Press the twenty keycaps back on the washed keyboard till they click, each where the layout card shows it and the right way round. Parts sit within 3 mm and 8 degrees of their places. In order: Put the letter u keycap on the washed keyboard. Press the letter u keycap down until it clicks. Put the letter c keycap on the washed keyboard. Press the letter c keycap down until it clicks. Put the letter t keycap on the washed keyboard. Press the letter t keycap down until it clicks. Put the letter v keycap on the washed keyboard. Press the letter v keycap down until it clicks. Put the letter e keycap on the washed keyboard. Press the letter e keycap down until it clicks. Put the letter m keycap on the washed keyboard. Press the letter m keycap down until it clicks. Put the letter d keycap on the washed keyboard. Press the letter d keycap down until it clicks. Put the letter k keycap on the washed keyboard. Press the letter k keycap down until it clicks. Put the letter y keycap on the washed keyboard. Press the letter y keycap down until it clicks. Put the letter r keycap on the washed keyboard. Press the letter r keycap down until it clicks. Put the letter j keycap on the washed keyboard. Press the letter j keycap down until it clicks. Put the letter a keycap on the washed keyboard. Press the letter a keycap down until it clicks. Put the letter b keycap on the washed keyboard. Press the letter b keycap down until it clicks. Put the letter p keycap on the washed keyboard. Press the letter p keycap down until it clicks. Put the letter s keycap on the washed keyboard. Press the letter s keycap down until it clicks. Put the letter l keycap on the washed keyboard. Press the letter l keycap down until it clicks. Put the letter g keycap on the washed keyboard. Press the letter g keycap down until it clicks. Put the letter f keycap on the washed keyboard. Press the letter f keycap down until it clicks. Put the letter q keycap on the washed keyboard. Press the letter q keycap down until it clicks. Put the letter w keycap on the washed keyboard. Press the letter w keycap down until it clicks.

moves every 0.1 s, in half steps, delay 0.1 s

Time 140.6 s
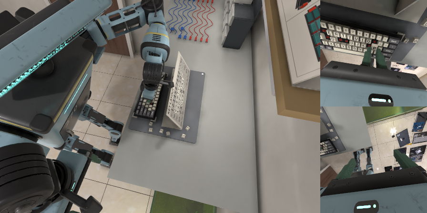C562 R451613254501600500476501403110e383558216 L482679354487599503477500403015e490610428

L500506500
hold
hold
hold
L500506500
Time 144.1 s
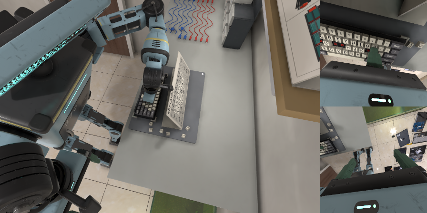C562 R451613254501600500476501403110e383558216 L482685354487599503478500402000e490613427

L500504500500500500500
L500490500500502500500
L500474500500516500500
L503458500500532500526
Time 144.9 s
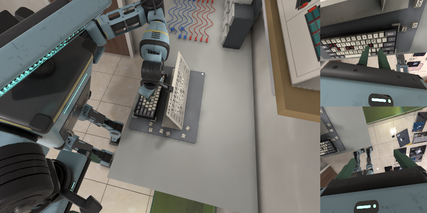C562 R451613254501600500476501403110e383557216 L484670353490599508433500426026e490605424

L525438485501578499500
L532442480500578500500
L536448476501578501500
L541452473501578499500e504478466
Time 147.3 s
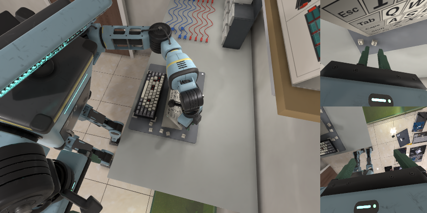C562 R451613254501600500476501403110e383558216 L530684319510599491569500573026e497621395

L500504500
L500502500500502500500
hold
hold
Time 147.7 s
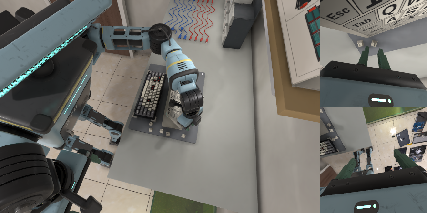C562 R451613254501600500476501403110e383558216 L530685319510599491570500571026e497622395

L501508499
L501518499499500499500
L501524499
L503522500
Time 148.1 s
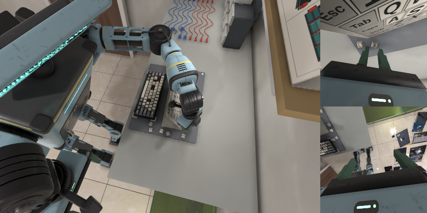C562 R451613254501600500476501403110e383558216 L531688319510599490570500571026e497624395

L501518499
L501514499
L501508499500502500500
L501504499500502500483
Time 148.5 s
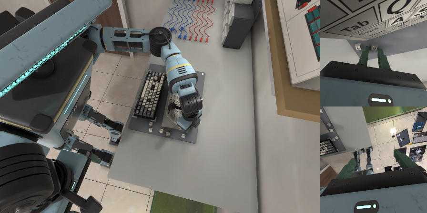C562 R451613254501600500476501403110e383558216 L531691319510599490570500571026e497625395

hold
hold
hold
hold
L499492501
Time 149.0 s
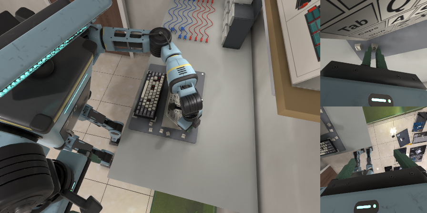C562 R451613254501600500476501403110e383558216 L531691319510599490571500571014e497625394

L497480503500496500500
L497464506500484500500
L495452509500466500500
L490434517499446501500e501458514
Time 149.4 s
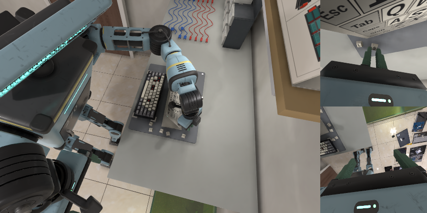C562 R451613254501600500476501403110e383558216 L530684320511599491561500579014e497622396

L486422525499430501500e499448518
L480418533500422500500e497448521
L476424541501418501500e494456527
L474430547499418501500e493460531
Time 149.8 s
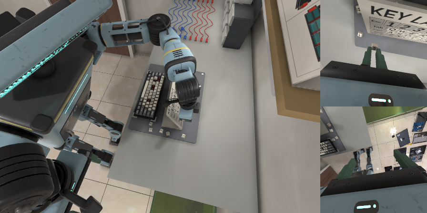C562 R451613254501600500476501403110e383558216 L526667326515599498510501600014e496611401

L471440555500418503500e492466536
L466444561501418501500e488462543
L461452567501418501500
L459460571500418500500
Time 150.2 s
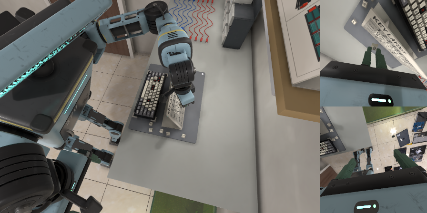C562 R451613254501600500476501403110e383558216 L519655339513599507451501587014e494604410

L457468574499418501500
L453476579500420503500e478484563
L450486582500420503500e475488566
L449498583500420503500e472498569
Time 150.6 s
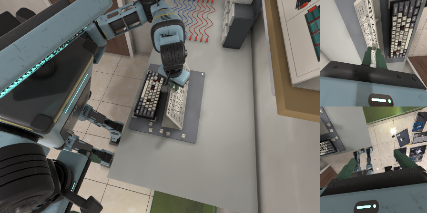C562 R451613254501600500476501403110e383558216 L509649356507599512410501545014e490601424

L450504582499420501500e467500572
L451518580501420501500e464508575
L451526577501418501500e462516571
L454534572499420501500e457518571
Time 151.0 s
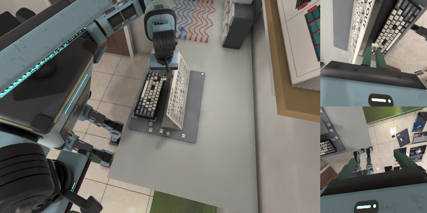C562 R451613254501600500476501403110e383558216 L499652373499599514401501486014e482602440

L456544566499418501500
L460550559499418501500
L464558551499418501500
L472564542500420500500
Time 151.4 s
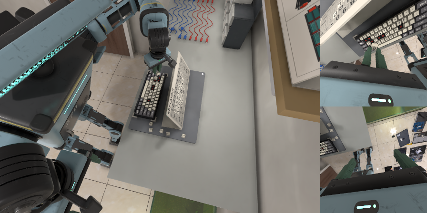C562 R451613254501600500476501403110e383558216 L490663386491599510427500432014e472609453

L479566532500424500500
L485560519500438500500
L491550510500452500500
L495538506500466500500
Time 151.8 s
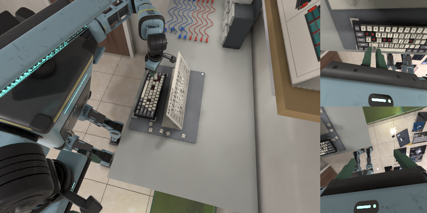C562 R451613254501600500476501403110e383558216 L486676391487599505466501406014e466615459

L497526503500478500500e493502507
L501516501500486500500
L501508499500492500500
hold
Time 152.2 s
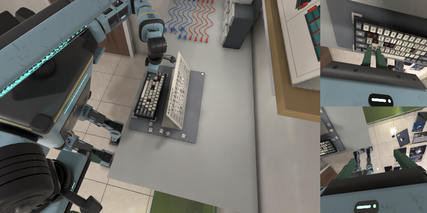C562 R451613254501600500476501403110e383558216 L486680391486599504478501403014e466616460

L500502500
hold
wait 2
L500506500499500499500
L500514500
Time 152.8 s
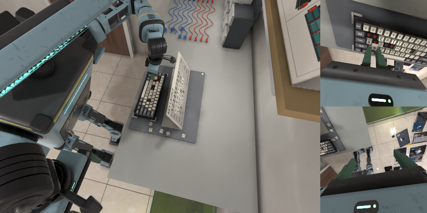C562 R451613254501600500476501403110e383558216 L486680391486599504478501402014e466616460

L500518500
L501518499
L500516497
L500512500
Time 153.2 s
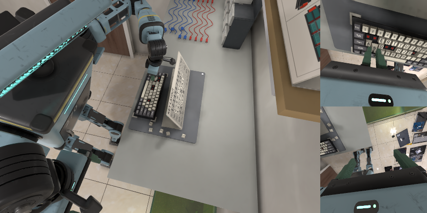C562 R451613254501600500476501403110e383558216 L486684391487599503478500402014e466617460

L500508500
L500504500499500501510
L500502500499500501507
hold
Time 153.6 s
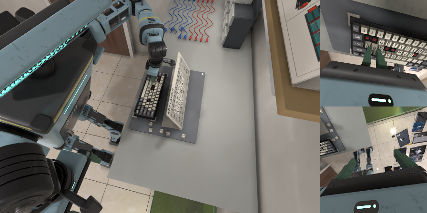C562 R451613254501600500476501403110e383558216 L486685391486599503478500402024e466618460

hold
L500498500
L500492500
L500488500
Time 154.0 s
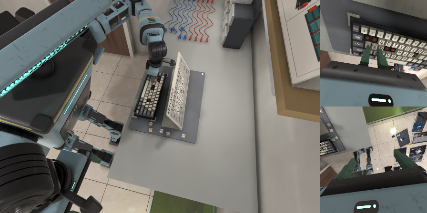C562 R451613254501600500476501403110e383558216 L486685391486599503478499402021e466618460

hold
L500496500
hold
hold
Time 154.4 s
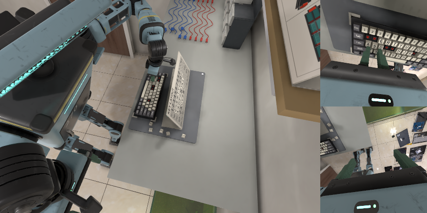C562 R451613254501600500476501403110e383558216 L486683391486599503478499402021e466617460

L500500500500500500479
hold
hold
hold
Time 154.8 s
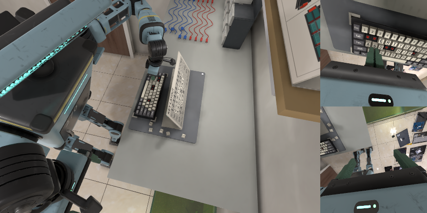C562 R451613254501600500476501403110e383558216 L486683391486599503478499402000e466617460

L500502500
L500506500
L500512500
L500516500
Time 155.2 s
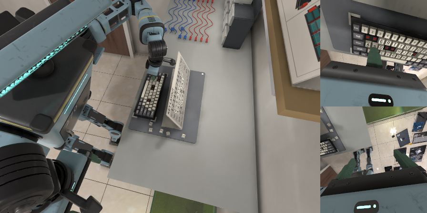C562 R451613254501600500476501403110e383558216 L486685391486599503478499402000e466618460

L500518500
L500518500
L499520501500500500500
hold
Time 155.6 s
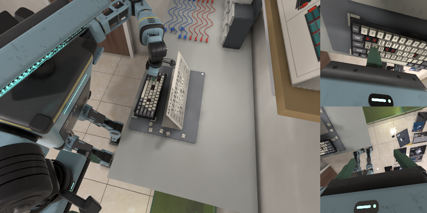C562 R451613254501600500476501403110e383558216 L486685391487599503478500402000e466618460

hold
L500504500
L500488500500502500500
L501470499499514499500
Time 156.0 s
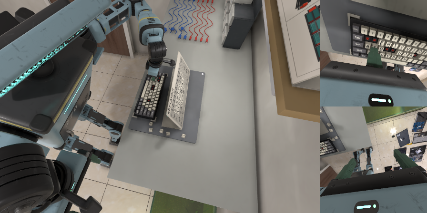C562 R451613254501600500476501403110e383558216 L486685391487599503477500403000e466618460

L503452494500532500526
L509434484501554501500e520468483
L516420471500568500500e532460467
L522420458500576500500e543460455
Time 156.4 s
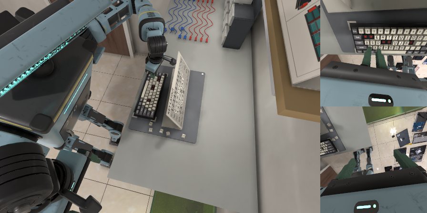C562 R451613254501600500476501403110e383558217 L488671387489599506444499417026e469612456

L526430448503578500500e550462442
L531436439503576500500e552462434
L535442432501576501500e550464427
L537452423500576500500e547472424
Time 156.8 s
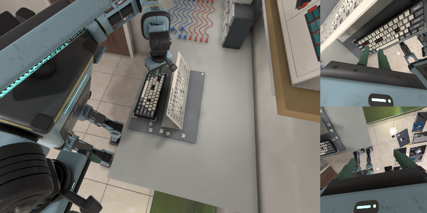C562 R451613254501600500476501403110e383558217 L495657375494599512408499460026e480604443

L539460419500574500500e544476419
L540468415500574500500e540478415
L541474410501574499500
L541486407501576499500
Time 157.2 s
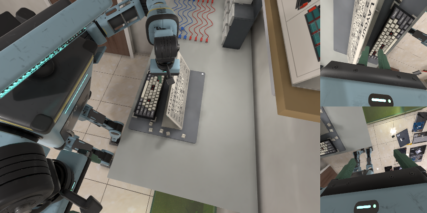C562 R451613254501600500476501403110e383558217 L503650357501599513401499515026e489600425

L541494407500576500500
L541506410500576500500
L540514412499576499500e518508421
L538526413500576497500e514510429
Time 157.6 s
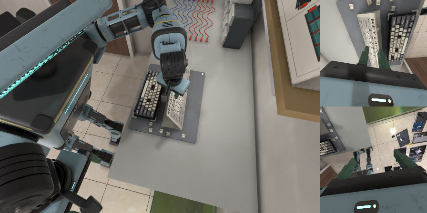C562 R451613254501600500476501403110e383558217 L512650337507599511424498565026e494601406

L536536419500576497500e510518433
L533550425499576499500
L532558432499576499500
L527570441499576499500
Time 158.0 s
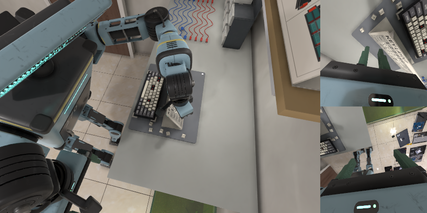C562 R451613254501600500476501403110e383558216 L519660320512599505471499596026e496607393

L525578449500576497500
L521582462500570497500e503544476
L517580472499562499500e502538483
L513568485499548499500
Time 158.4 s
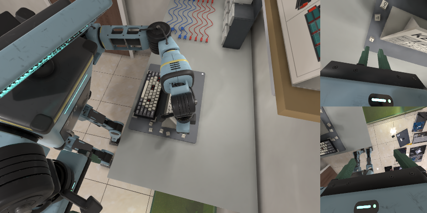C562 R451613254501600500476501403110e383558216 L524676311513599498523499597026e497616386

L510552492499534499500
L506530497500518500500
L501516499500508500500
hold
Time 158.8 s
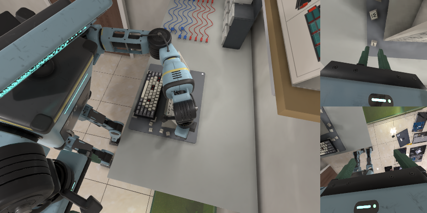C562 R451613254501600500476501403110e383558216 L525684310513599495539499592026e497620386

hold
L500500500500500500500
hold
L500502500
L501510501
L503518500
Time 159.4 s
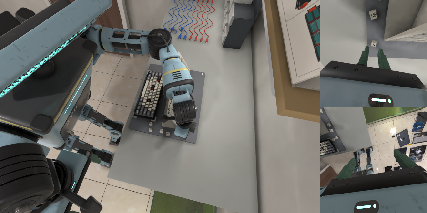C562 R451613254501600500476501403110e383558216 L525685310513599495540499592026e497621386

L504524498
L503524497
L501520499
L501516499
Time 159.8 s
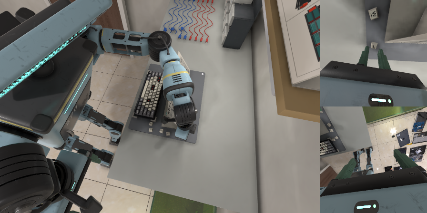C562 R451613254501600500476501403110e383558216 L526689310513599495539499592026e497624385

L501510501
L501506501499500499483
hold
L500500500
